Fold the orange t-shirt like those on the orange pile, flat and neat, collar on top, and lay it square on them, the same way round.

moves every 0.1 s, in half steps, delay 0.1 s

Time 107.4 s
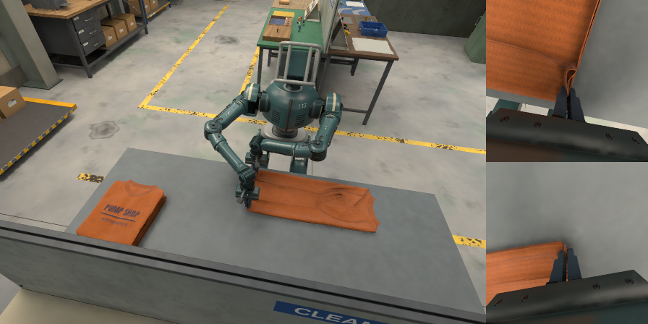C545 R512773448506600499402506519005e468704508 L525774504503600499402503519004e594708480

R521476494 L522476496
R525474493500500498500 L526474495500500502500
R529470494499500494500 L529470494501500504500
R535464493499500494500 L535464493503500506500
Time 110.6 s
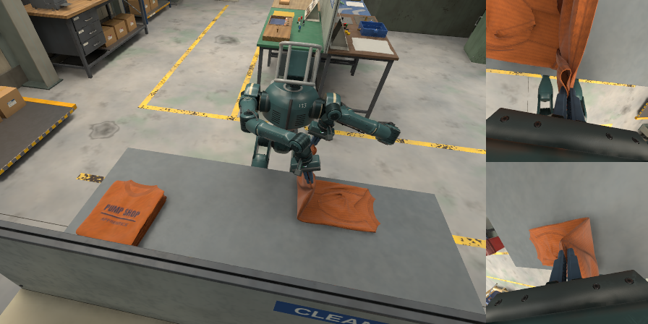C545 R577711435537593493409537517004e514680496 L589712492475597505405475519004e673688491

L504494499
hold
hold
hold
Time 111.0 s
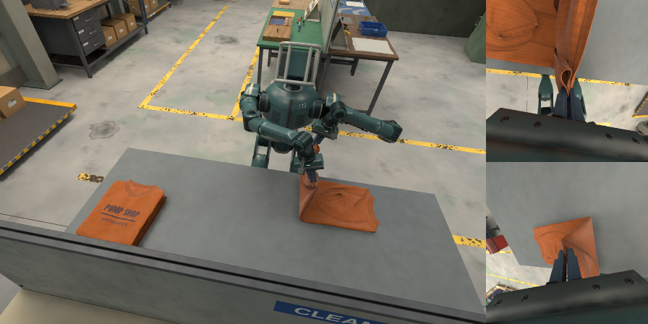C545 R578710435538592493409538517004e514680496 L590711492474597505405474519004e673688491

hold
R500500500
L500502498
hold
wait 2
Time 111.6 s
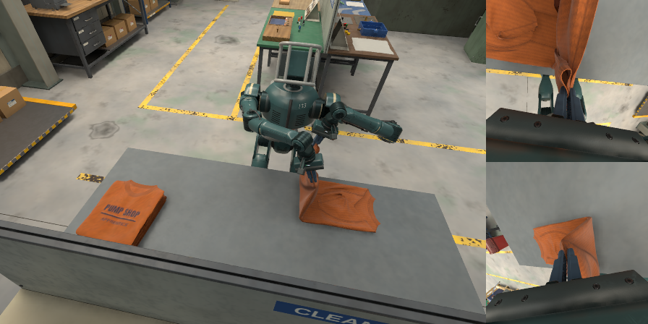C545 R579710435538592493409538517004e514680496 L590711491474597505405474519004e673688491

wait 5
L498500500
R498498500 B500501500
R496498501 L496500501 B500502500
R494500501 L494500503 B500503500
R492500501 L493498503 B500503500
R492500501 L492498501 B501504500
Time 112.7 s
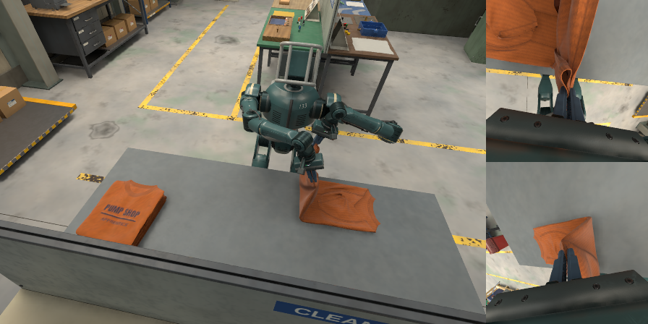C545 R578710435538592493409538517004e514680496 L590711492474597505405474518004e673687490

R491500504 L490500502 B501505500
R490502502 L490502502 B500506500
R488500502 L489500504 B500506500
R487498505 L487498505 B501507500
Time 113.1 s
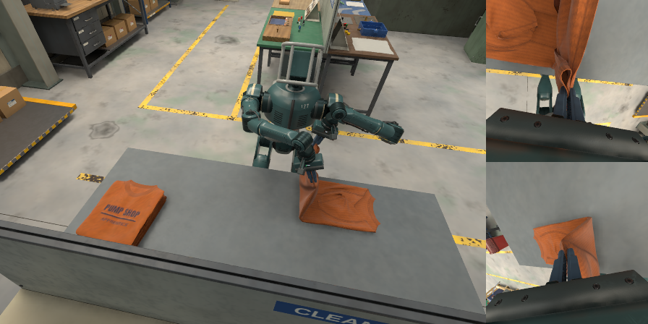C545 R579710435538592493409538517004e513681495 L590711491474596505405474518004e674687488

R485500505 L484500503 B501508500
R484502503 L484500503 B501508500
R483500505 L483500505 B501508500
R481498506 L481500506 B501509500
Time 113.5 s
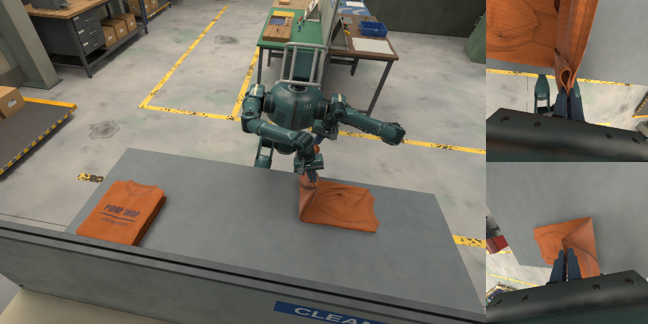C545 R578710435538592493409538517004e512681494 L590711491474597505405474519004e674686485

R480500504 L479500506 B500510500
R481500506 L479500506 B500511500
R479500506 L479500508 B501512500
R477500506 L477500506 B502512500
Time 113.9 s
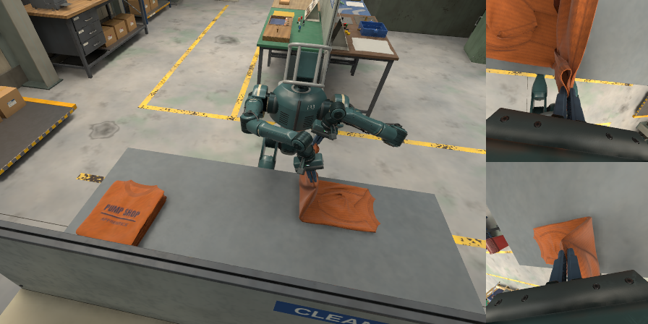C545 R578710435538592493409538517004e512681494 L590711492474597505405474519004e674685481

R475500507 L477500506 B501512500
R475498507 L475500507 B501513500
R475498507e471496510 L473498509 B501514500
R474500505 L475500507 B501514500
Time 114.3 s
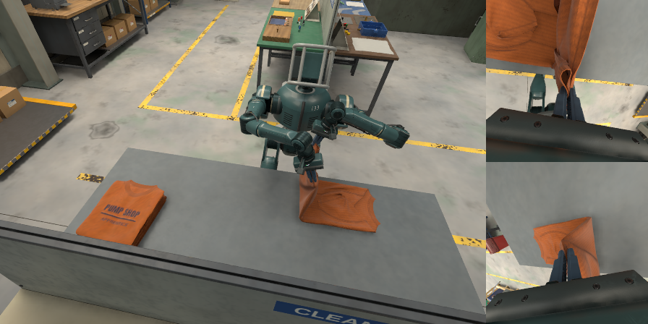C545 R578710435538592492409538517004e511681493 L590711491474597505405474519004e674684476

R471500508 L473500507 B501514500
R471500510 L471500510 B501515500
R471500508 L471500508e472486493 B501515500
R471500508 L471500508 B502515500
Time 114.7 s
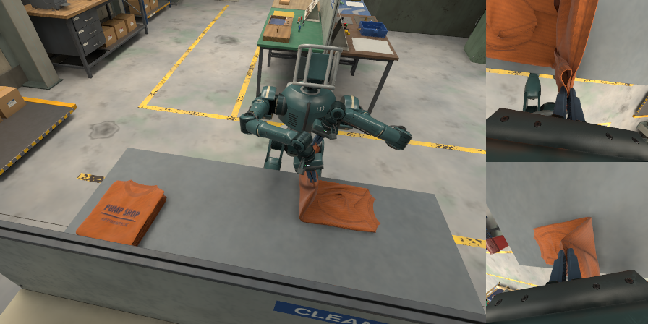C545 R578710435538592493409538517004e511681493 L590711491474597505405474519004e674681473

R469500508 L469498508 B502516500
R469500508 L467500508 B501516500
R471498510 L469500510 B501516500
R469498510 L469500510 B501516500
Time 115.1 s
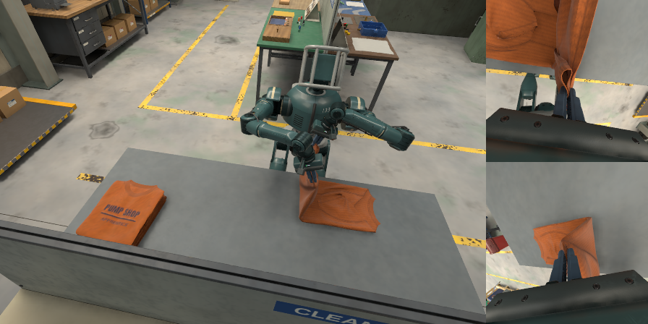C545 R579710435538592493409538517004e512682494 L590711491474596505405474519004e673680469

R467500506 L467500508 B502517500
R467502508 L467500508 B502517500
R467500508 L467500510 B501517500
R467500508 L467500510 B501517500
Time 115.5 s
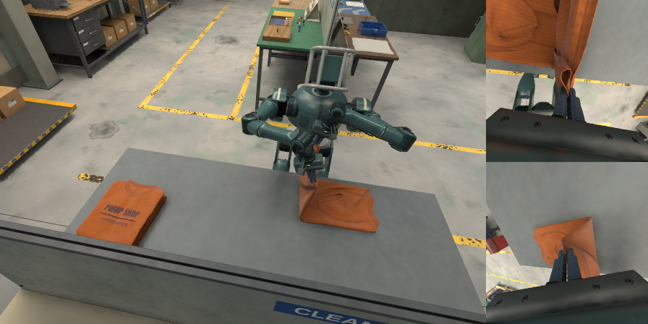C545 R578710435538592493409538517004e513683494 L590711491474596505405474519004e673678466

R467500510 L467498510 B501517500
R467500508 L467500508 B502517500
R467500508 L467500508 B502517500
R467500508 L467500510 B501517500
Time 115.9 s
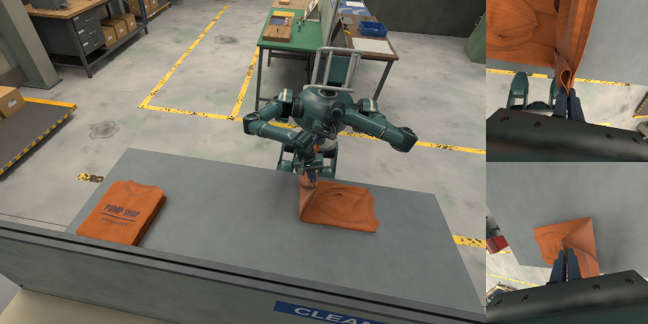C545 R578710435538592492409538517004e515684495 L590711491474597505405474519004e672677463

R469500510 L467500510 B501517500
R467498510 L469500510500498500500 B501516499
R467500508 L469500508 B502516499
R469500508 L467500508 B502516500
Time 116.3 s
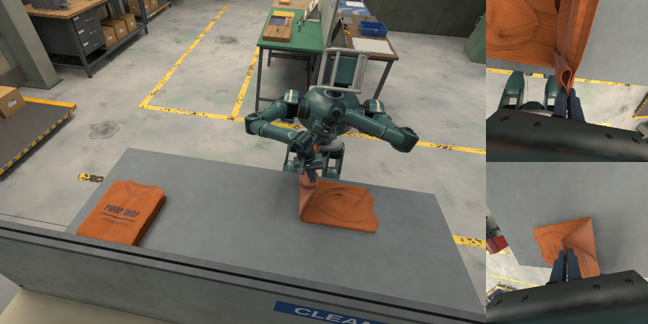C545 R578710435538592493409538517004e517685497 L590711491475597505405474518004e672675462

R469500506 L469500508 B501516501
R471500508 L469500508e472492505 B501516500
R469498510 L469500510e473490507 B501516500
R471500508 L471498510 B501515500
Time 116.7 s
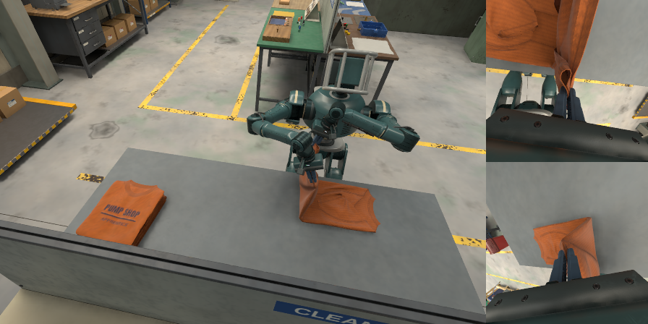C545 R578710435538592493409538517004e520686498 L590711491475597505405474518004e672674461

R471500506 L471498508 B501515500
R471500508 L471500508 B502515500
R473500507 L473500507 B502514500
R475500507 L475500507 B501513500
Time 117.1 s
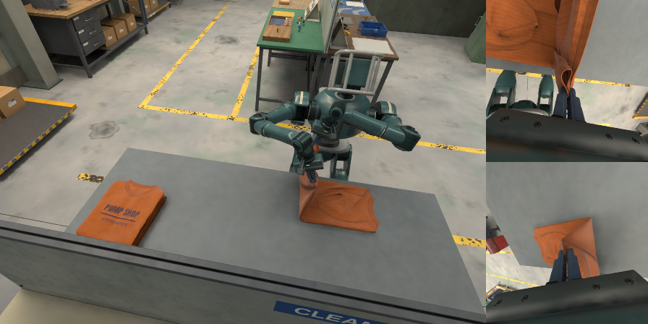C545 R578710435538592493409538517004e523687499 L590711491474597505405474518004e672673461

R475500507e487496515 L475500509 B501513500
R475500507 L475500509 B501513500
R476498504 L477500506 B501512500
R479500506 L476500504 B501512500
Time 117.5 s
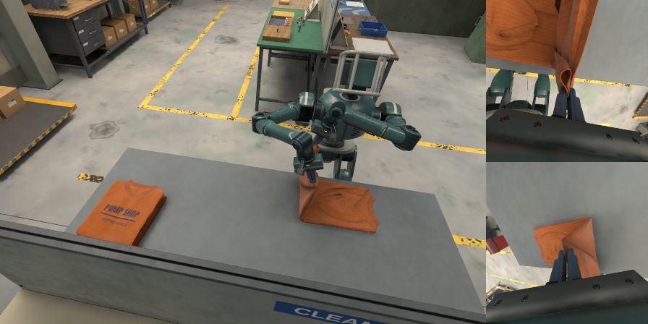C545 R578710435538592493409538517004e526686501 L590711491474597505405474518004e672672461

R479500506 L479500506 B501511500
R481500506 L481500506 B501511500
R481500506 L481500506 B501510500
R480500504 L483500505 B501509500
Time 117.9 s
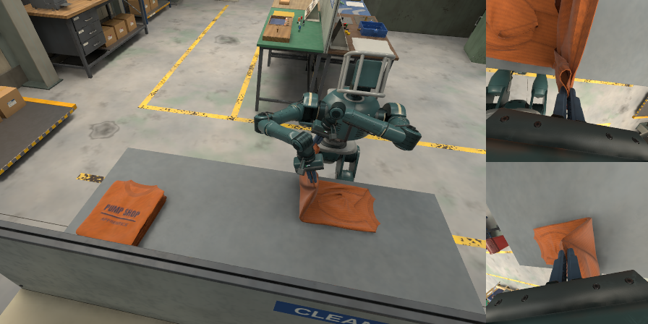C545 R578710435538592493409538517004e528687502 L590711491474597505405474518004e673672461

R482500503 L483500505 B500508500
R485500505 L484498503 B500508500
R487498505 L487498505 B501507500
R488500502 L487500505 B501507500
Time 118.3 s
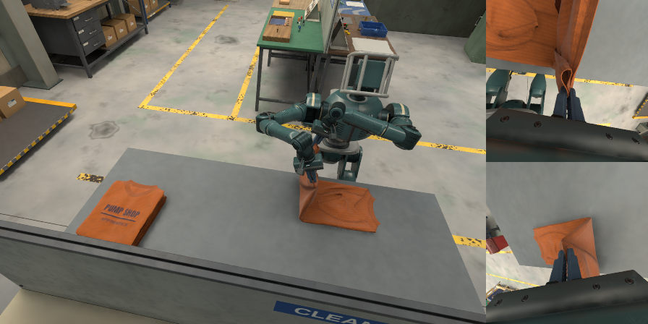C545 R578710435538592493409538517004e530687502 L590711491474597505405474518004e673672462

R488500500 L488502502 B500506500
R490500502 L491500504 B500505500
R493498503 L491498504 B501504500
R494500501 L492500501 B501504500
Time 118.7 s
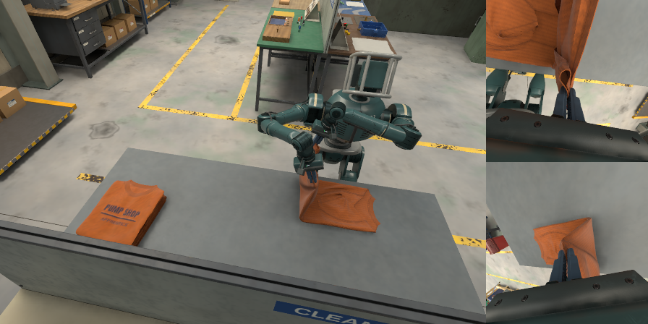C545 R578710435538592493409538517004e532687503 L590711491474597505405474518004e673672462

R494500501 L494500501 B500503500
B500502500
R496500503
L498500500
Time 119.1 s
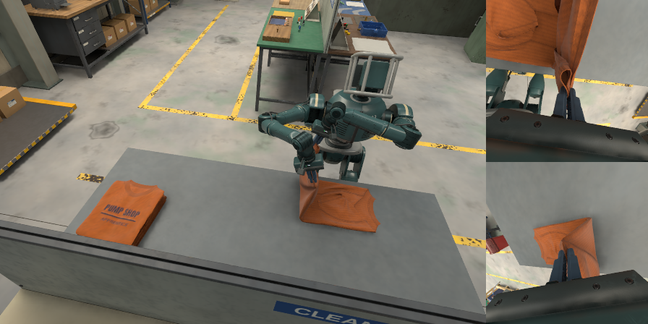C545 R578710435538592493409538517004e532688503 L590711491474597505405474518004e673672462

hold
hold
L500500500
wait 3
R510490498500500502500 L510490498
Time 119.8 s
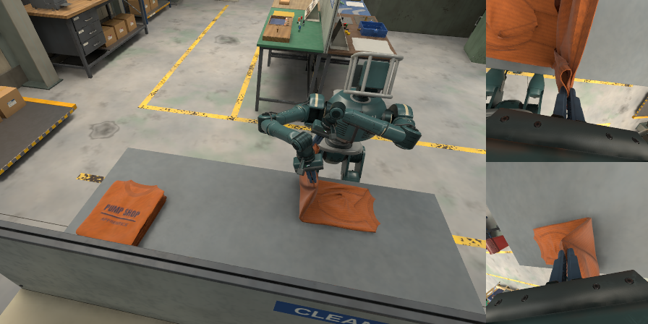C545 R578710435538592493409538517004e532688503 L590711491474597505405474518004e673672463

R517482495501500506500 L518480499500500498500
R521482494501500508500 L524480497499500496500
R523488494501500506500 L524486497499500496500
R523494494501500506500 L524492496
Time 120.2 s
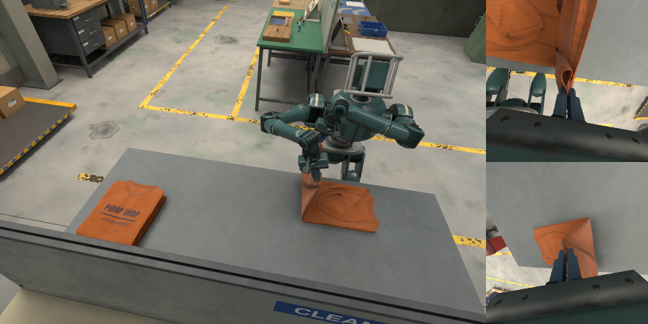C545 R583707434533594494408534517004e536685499 L594707491477597504405476518004e676670462

R525496493501500506500 L524498496500500498500
R529502494501500506500 L528504497499500496500
R529512494501500508500 L530510496499500496500
R529520494501500508500 L529518494499500496500
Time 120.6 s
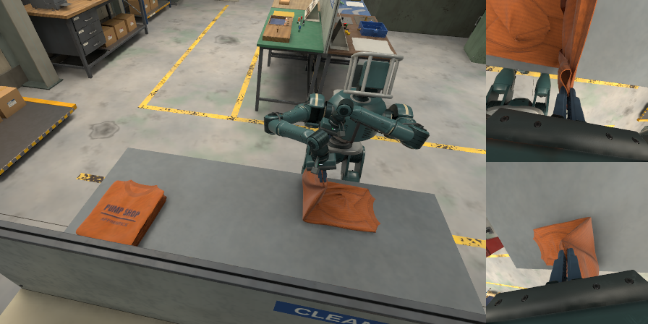C545 R589708432528596495406529518004e540683495 L600708490479598504404478518004e680670460

R533526494499500506500 L531526492
R533532494499500506500 L533534494501500496500
R535536493501500506500 L535536493
R536538495501500506500 L535536493499500496500
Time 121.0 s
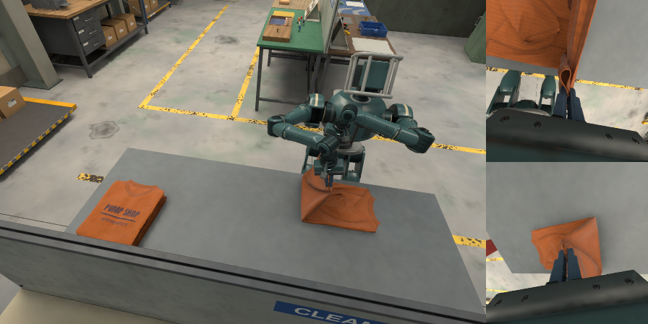C545 R596715431523597496405524518004e543685492 L608715488481598504404481518004e686673457

R536536495501500506500 L535536493
R533534494501500506500 L533534494499500496500
R533534494501500506500 L535532493
R535534493501500506500 L535534493500500498500
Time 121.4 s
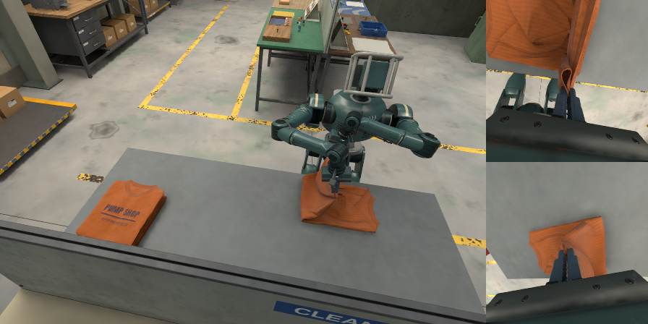C545 R604723429519598497404519518004e548687487 L616723487484599503403484518004e692677454

R535534493501500506500 L535534493500500498500
R535536493501500506500 L536536495499500496500
R535536493501500506500 L536536495
R536536495499500506500 L535536493500500498500
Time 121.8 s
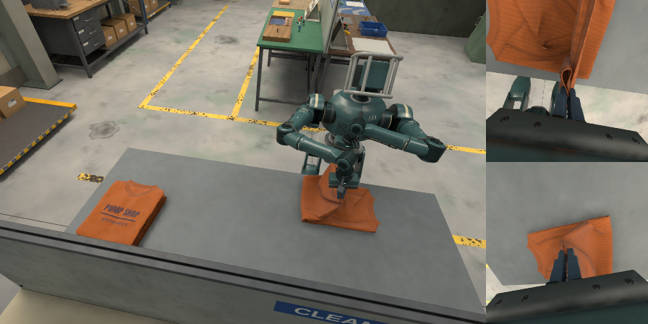C545 R612730428514599498403514519004e554689483 L624731485486599503403485518004e699681452

R536536495500500508500 L535536493499500496500
R535534493501500506500 L533534494
R533534494501500506500e532506484 L533534494500500498500
R533534494501500506500e532502486 L533532492500500498500
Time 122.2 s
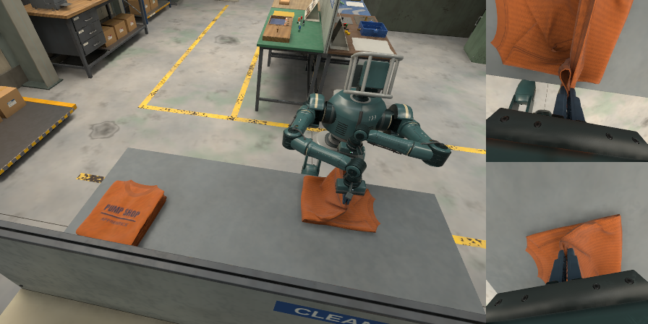C545 R620739426509600498402509519004e561691479 L631739484487599502403487518004e706685451

R533532494501500504500 L533532494
R533532494501500504500 L533532494500500498500
R532534496501500504500 L533534494
R532532496499500504500 L533534494500500498500
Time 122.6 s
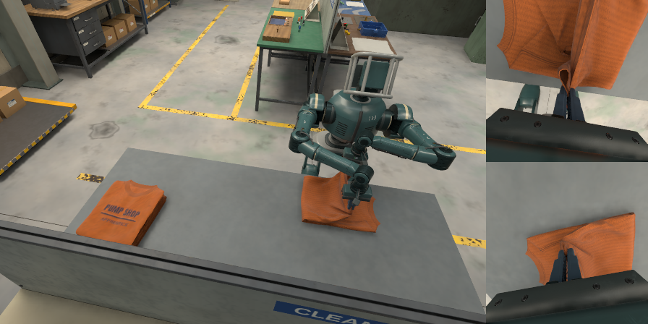C545 R627746425506600499402506519004e569693476 L639746482489599502402488518004e713690450

R531532494499500506500 L531532494499500496500e531508500
R531530494 L529530494
R529528494501500504500 L529528494
R528528495501500504500 L530528496500500498500
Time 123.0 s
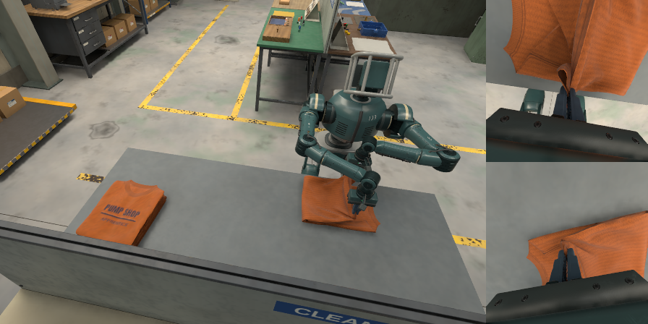C545 R634753424502600499402502519004e577696473 L646753481490600502402490518004e720693451

R528526495501500506500 L528526495
R526524495 L526524495
R524524496501500504500 L524522496
R522522496 L522522496
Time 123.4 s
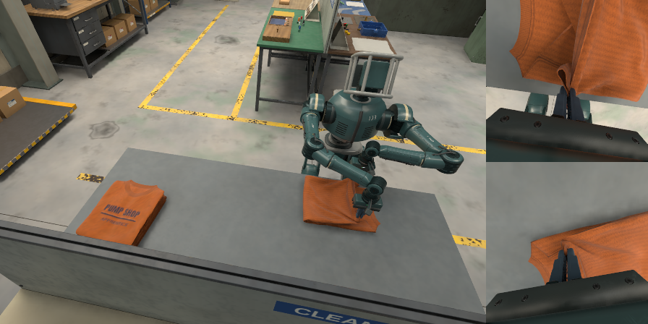C545 R640759423499600501402499519004e585699472 L651759480491600501402491518004e726696452

R522522496500500502500 L522522496
R522520496498500502500 L522520496
R522520498499498504500 L522520496
R520520496 L520520496
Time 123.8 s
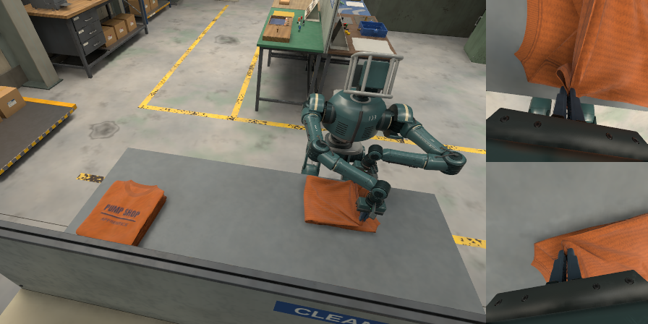C545 R645763422497600500402497519004e591701471 L656764479491600502402491518004e731698454

R520518496501500504500 L520518496
R518516497 L518516497
R518516497500500502500 L516516497
R516514497500500502500 L516516497
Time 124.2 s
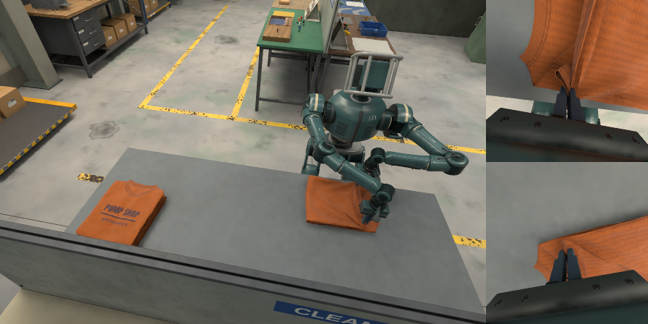C545 R649767421495600501402495519004e598703471 L660768478491600501402491518004e736701455

R514512497501500504500 L514514499
R508508499 L508508499
L504502499
hold
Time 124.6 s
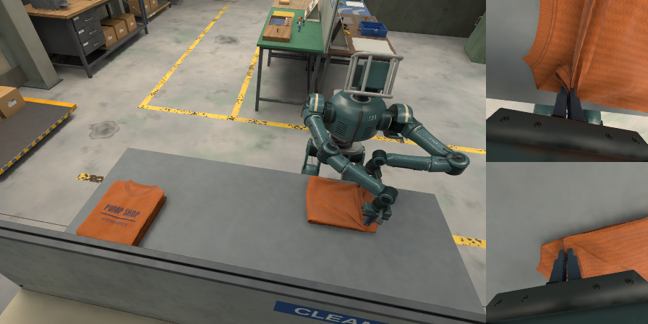C545 R650769421493600501402493519004e601704472 L662769478491600502402491518004e738702456

hold
hold
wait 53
R504504501500500502500 L504504499500500502500
R510506500 L510506498501500506500
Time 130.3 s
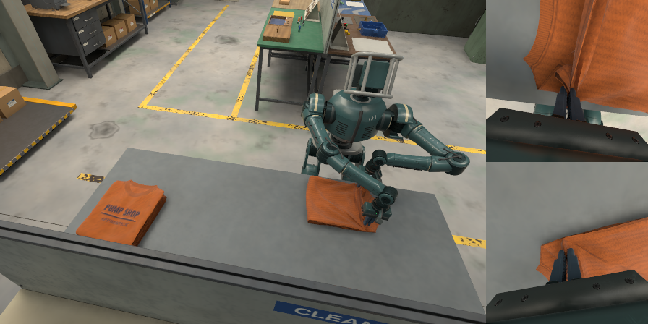C545 R651769421493600502402493519004e602705472 L662770478491600502402490518004e739702457

R512508500501500504500 L512508500501500508500
R512508500 L512508500501500508500
R512508500499500504500 L512508500501500508500
R510508500499500504500 L512508498501500508500
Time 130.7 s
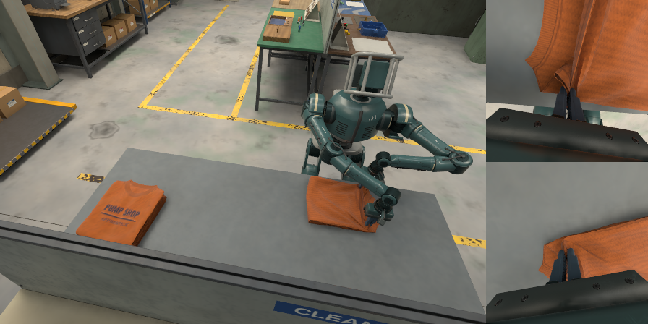C545 R653771420490600502402490519004e607706473 L665771478485599503403484518004e746703461

R513508502501500504500 L512506498501500508500
R510508500 L510506498501500506500
R506504501500498502500 L506504501501500504500
hold
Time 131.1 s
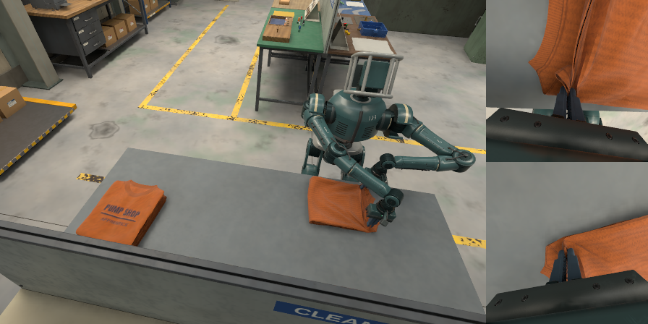C545 R656772421488599502402488518004e611707474 L667773477480598503404480518004e751704464

hold
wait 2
R500500500500500500540 L500500500500500500540
R500500500500500500540 L500500500500500500540
R500500500500500500540 L500500500500500500540
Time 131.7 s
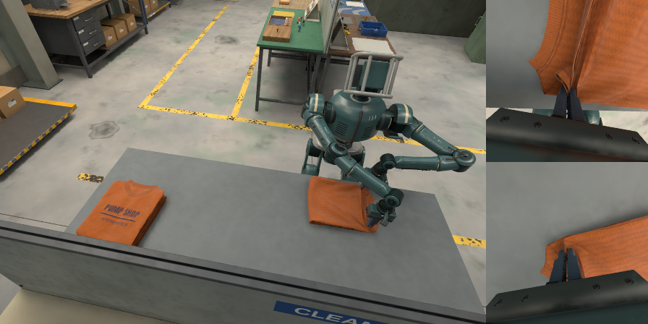C545 R656772421488599502402488518012e611707474 L667773477480598504404480518010e751704464

R500500500500500500540 L500500500500500500540
R500500500500500500532 L500500500500500500534
hold
hold
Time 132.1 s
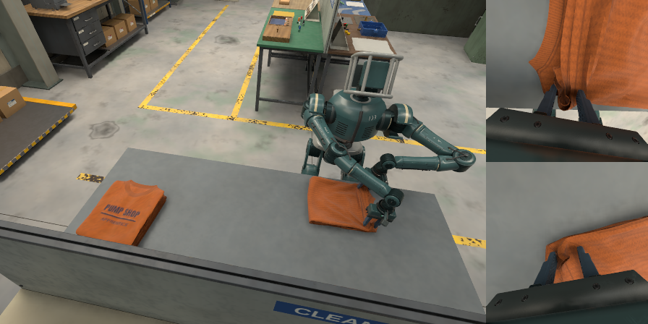C545 R656772421488599502402488518048e611707474 L667773477480598504404480518046e751704464

hold
hold
hold
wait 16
R506502499500502498500 L508502499499500496500
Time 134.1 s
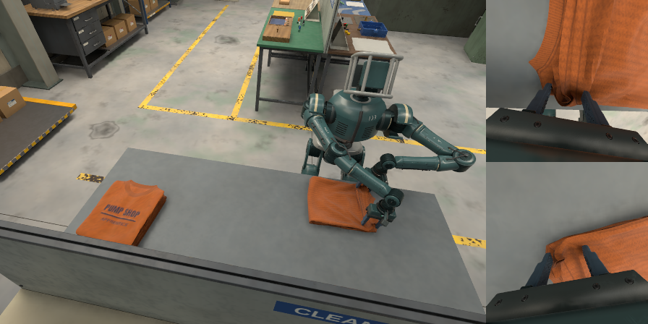C545 R656772421488599502402488518058e611707474 L667773477480598504404480518058e751704464

R512502498499502494500 L518504499501500494500
R514502497499500492500 L520506500500500492500
R512502498499500492500 L518504499498500490500
R512502498499500494500 L516502499499502492500
